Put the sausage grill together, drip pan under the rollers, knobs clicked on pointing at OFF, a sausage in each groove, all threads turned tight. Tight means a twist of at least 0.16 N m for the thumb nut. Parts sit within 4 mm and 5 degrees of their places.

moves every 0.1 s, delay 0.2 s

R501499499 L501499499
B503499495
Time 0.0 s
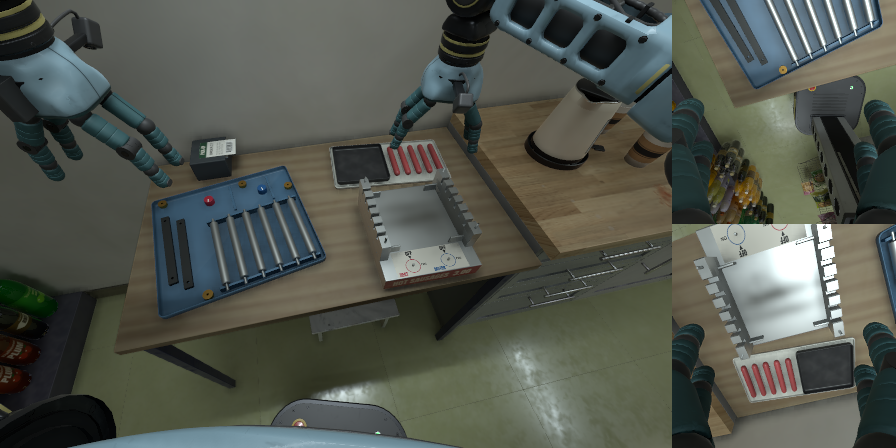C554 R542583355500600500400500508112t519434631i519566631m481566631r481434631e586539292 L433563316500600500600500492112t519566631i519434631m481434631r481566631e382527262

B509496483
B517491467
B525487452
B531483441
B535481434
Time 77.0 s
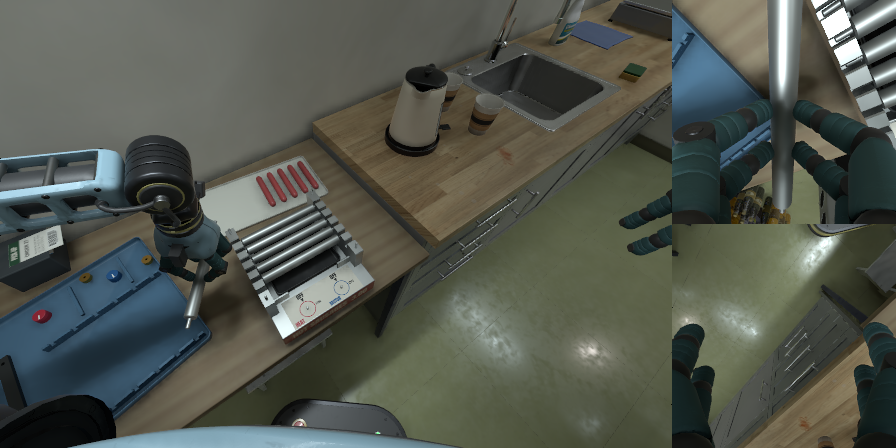C554 R602570291500600500404500529112t519434631i519566631m481566631r481434631e628550228 L446613310478598502597522492011t519513630i519486631m481485630r481513630e390546286

L562518506509538519500
L560523506511537517500
L557524505512536515500
L551523505512533513500
L540519503511527509500
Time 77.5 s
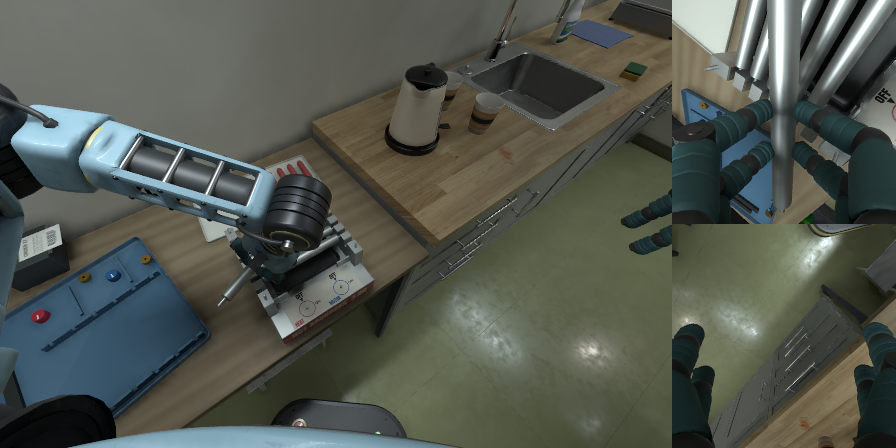C554 R602570291500600500404500529112t519434631i519566631m481566631r481434631e627549228 L472617314458585532567553448011t519513630i519486631m481485630r481513630e427546307

L527514502508519505500
L514507501505511502500
hold
L501501499
hold
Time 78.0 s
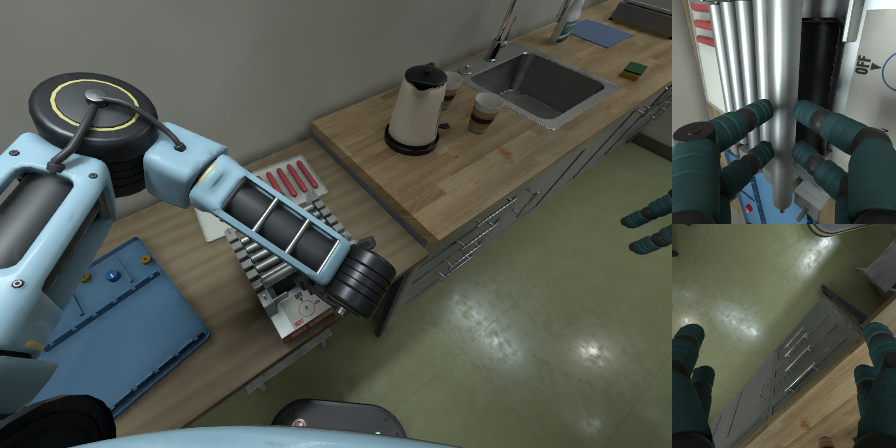C554 R602570291500600500404500529112t519434631i519566631m481566631r481434631e627549228 L486623316462574555541567438011t519513630i519486631m481486630r481513630e443548309

hold
hold
hold
L498500499
L497500499i500543466m500542467
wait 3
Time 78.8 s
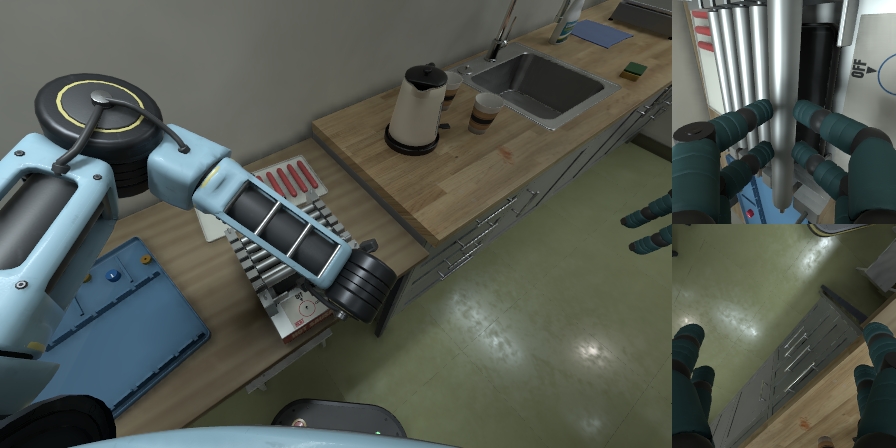C554 R602570291500600500404500529112t519434631i519566631m481566631r481434631e627549228 L486624316463575555541567438011t519513630i519486631m481486630r481513630e442548309

L500503499500500499500
L501507499501501498500
L501511499
L500512500t500473484
L499512500
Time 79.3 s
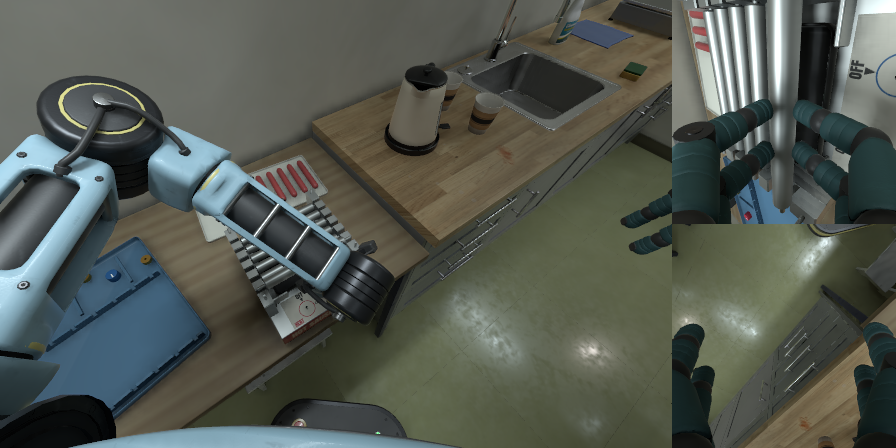C554 R602570291500600500404500529112t519434631i519566631m481566631r481434631e627549228 L487626316464575556542566438011t519513630i519486631m481486630r481513630e443549309

L499511499t500479489i500535477m500534478r500466478
L499507499t500492497i500513495m500513495r500487495
L499504499t500501500i500499500m500499500r500501500
Lt500503500i500497500m500497500r500503500
Lt500503500i500497500m500497500r500503500
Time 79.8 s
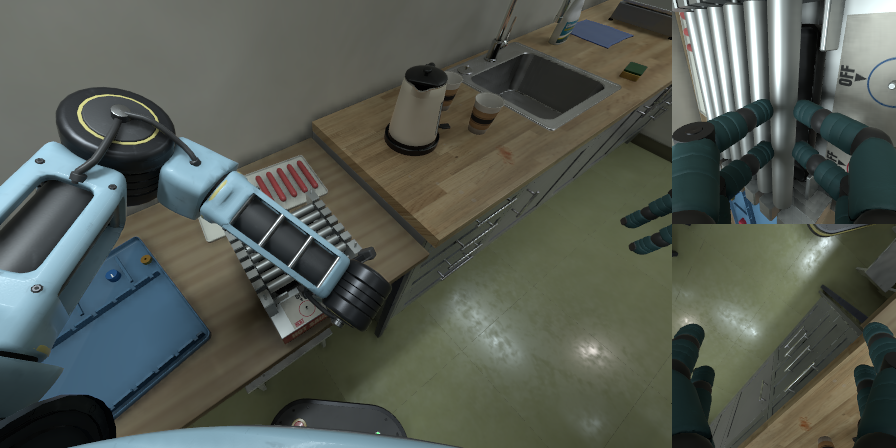C554 R602570291500600500404500529112t519434631i519566631m481566631r481434631e627549228 L487630316464575556542567438014t519514630i519484631m481484631r481515631e444552309

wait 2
Lt500501500i500499500m500499500r500502500
Lt500502501i500499500m500499500r500502500
Li500499500m500499500r500502500
Li500499500
Lt500501500m500499500
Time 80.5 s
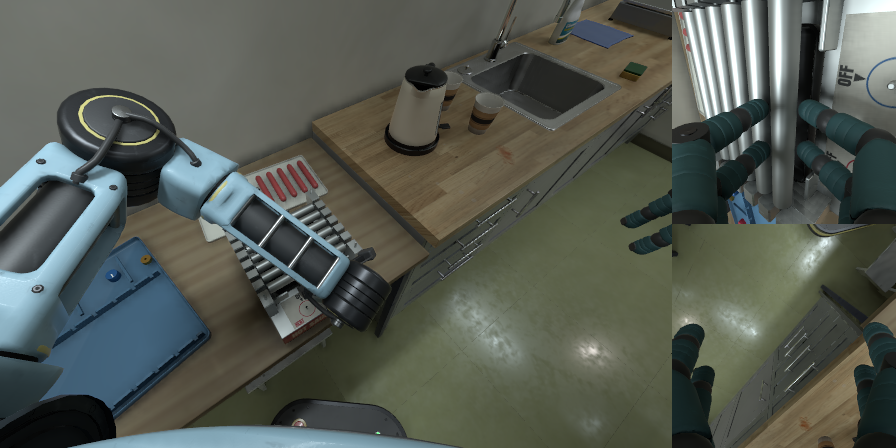C554 R602570291500600500404500529112t519434631i519566631m481566631r481434631e627549228 L487630316465575556542566438023t519520631i519480631m481480631r481520631e444552309

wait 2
L501492495
L503484492
L502474494499498499500
L498467498498495499500t500502500i500498500m500498500r500502500e494478499
L489457507496490498500e483464497
L482449514495486496500e474455493
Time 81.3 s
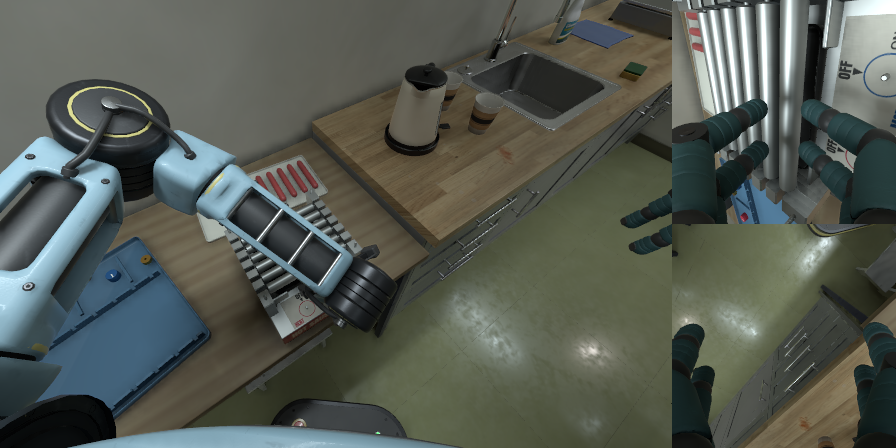C554 R602570291500600500404500529112t519434631i519566631m481566631r481434631e627549228 L487623314464576555544565438024t519520631i519480631m481480631r481520631e443548309

L477443519494483495500e464459490
L475441520494482494500e461461486
L471442519494480494500e461463482
L466445517494480493500e460470480
L460455511494479493500
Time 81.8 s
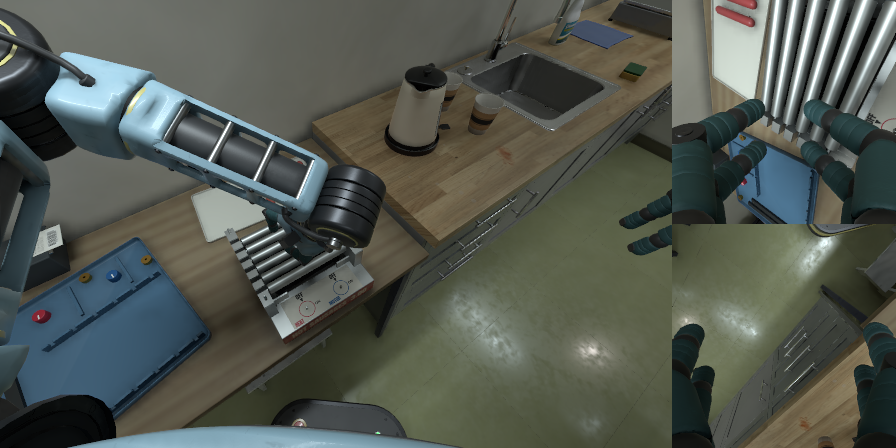C554 R602570291500600500404500529112t519434631i519566631m481566631r481434631e627549228 L478600322459583538562556446027t519522631i519478631m481478631r481522631e428530304

L453466505494479492500
L446481496495478492500
L441493490496478492500
L439505483496479492500
L438514479497480492500
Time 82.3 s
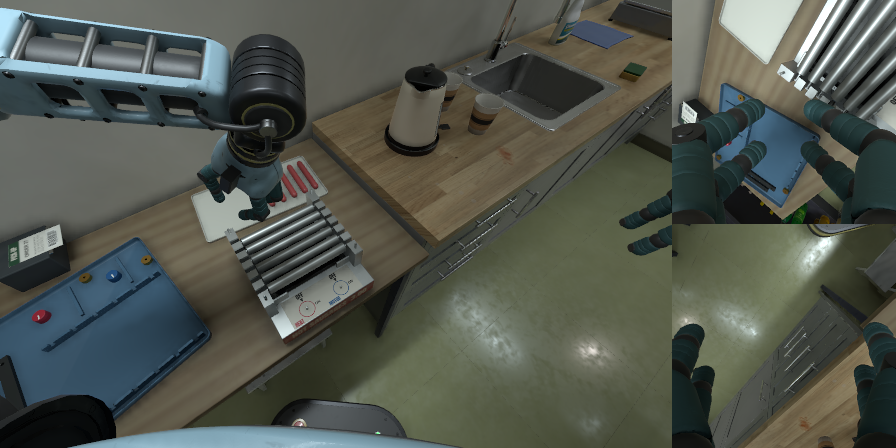C554 R602570291500600500404500529112t519434631i519566631m481566631r481434631e627549228 L458586323461590518583543465027t519522631i519478631m481478631r481522631e405527293

L438520476497481492500
L438522475498482493500
L439524473498482493500
L440525472499482492500
L442527471499481492500
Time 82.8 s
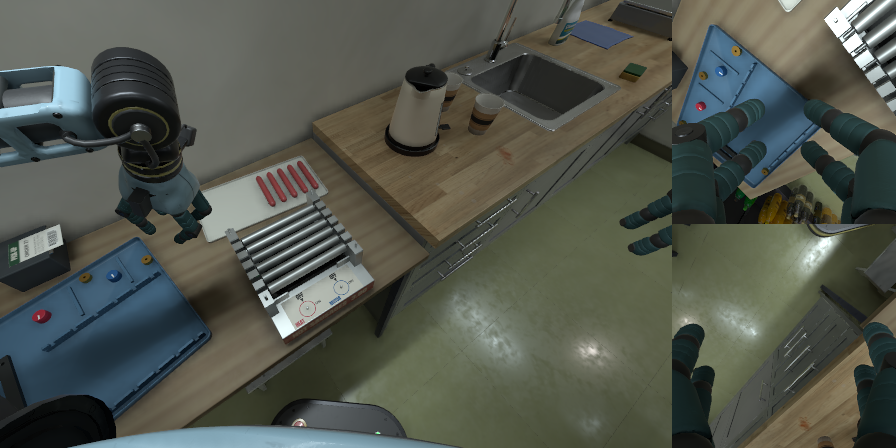C554 R602570291500600500404500529112t519434631i519566631m481566631r481434631e628549228 L431594313470595505595530489027t519522631i519478631m481478631r481522631e382540272

L443528469500481492500
L444530467500481493500
L446531466501482493500e500539422
L448532465501482493500e509536424
L449533464501482493500e516530427
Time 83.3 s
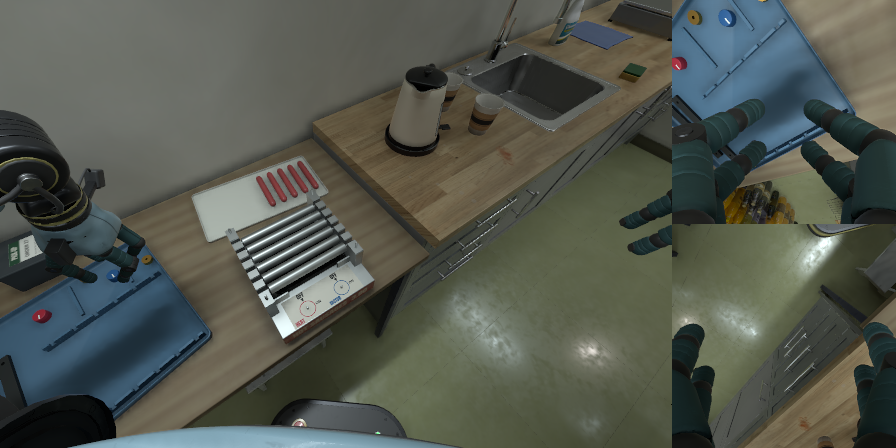C554 R602570291500600500404500529112t519434631i519566631m481566631r481434631e628549228 L409605302482598498597518514027t519522631i519478631m481478631r481522631e373555245

L451534462502481493500e523524432
L452535461502482493500e527519438
L453536460503482493500e528508444
L453536460503482493500e525496453
L453536459503482494500e521485460
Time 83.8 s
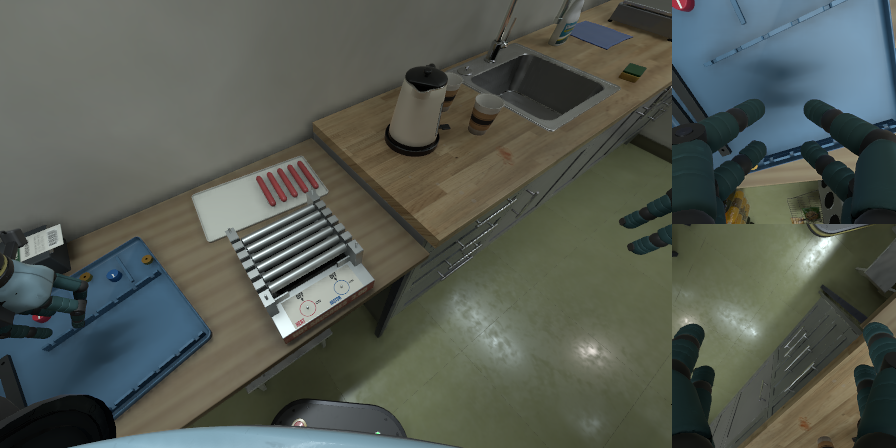C554 R602570292500600500404500529112t519434631i519566631m481566631r481434631e628549228 L386621285497600499590503543027t519522631i519478631m481478631r481522631e383569209

L454535460504482494500e515475470
L456534461504483495500e510470478
L459531464505484496500e504469489
L467525471504487497500e501475495
L477517480503490498500e499481499
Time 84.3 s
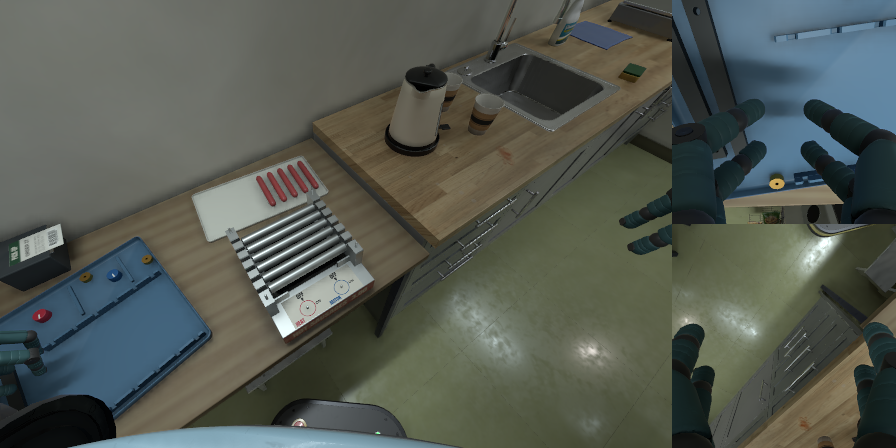C554 R602570292500600500404500529112t519434631i519566631m481566631r481434631e628549229 L367636268507600505576491565027t519522631i519478631m481478631r481522631e389560197

L487509489e499489500
Le499494501
hold
hold
hold
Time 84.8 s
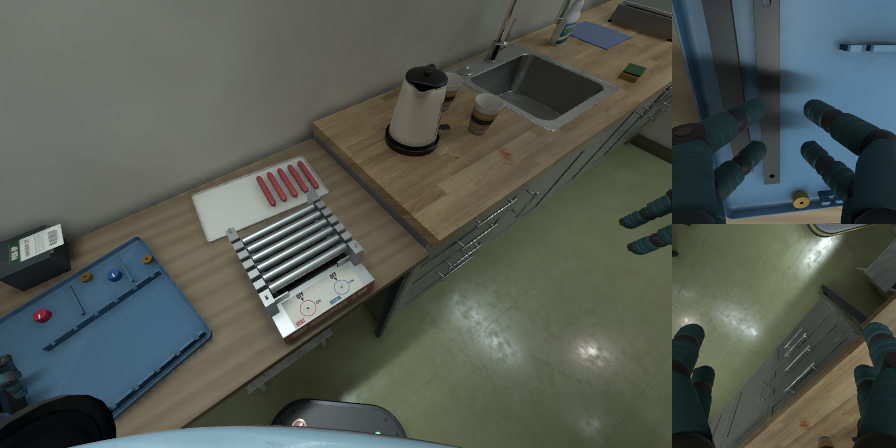C554 R602570292500600500404500529112t519434631i519566631m481566631r481434631e628549228 L361641263509599509569488571027t519522631i519478631m481478631r481522631e388555197

hold
hold
L501500500
hold
L501500500
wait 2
L499506500e496497505
L498512500e493492508
L498515500e491491511
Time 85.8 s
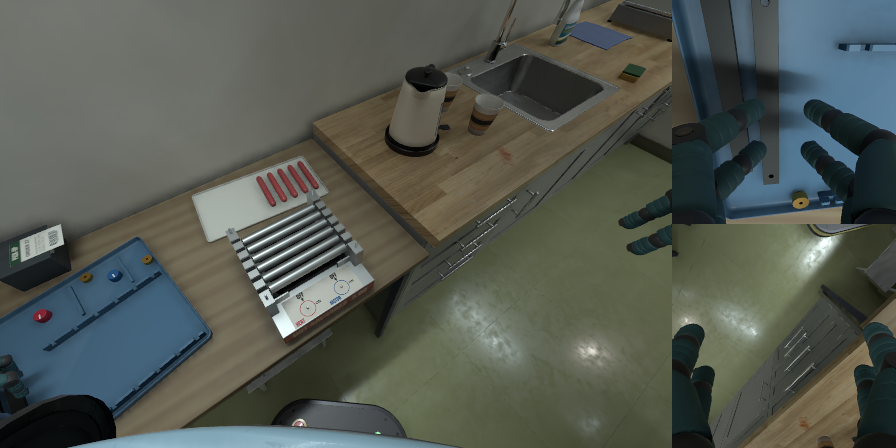C554 R602570292500600500404500529112t519434631i519566631m481566631r481434631e628549228 L361641263508599509570488571027t519522631i519478631m481478631r481522631e388554197

L499514501e492493511
L502510502e493494510
L505507504e494493509
L508503507e495496508
L509501508
